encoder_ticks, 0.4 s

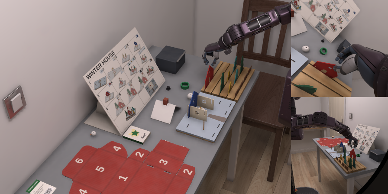R joints 107 44 -123 100 63 -38 57, 580 -143 131, 6 2 -100, 95 29 7, 14, tips 13 26 104, 20 52 105, 5 53 105, -8 34 56, -18 32 50. Torso joints 630. Base. Camera -381 1155 1242, 57 -53 -63, -71 -71 -5
3267,2544,653,3188,2762,1612,2699,14,13,26,104,20,52,105,5,53,105,-8,34,56,-18,32,50,630,0,0,2048

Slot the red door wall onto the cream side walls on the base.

3224,2544,658,3179,2709,1625,2728,14,13,25,105,20,52,105,5,53,105,-9,34,55,-18,32,50,630,0,0,2048
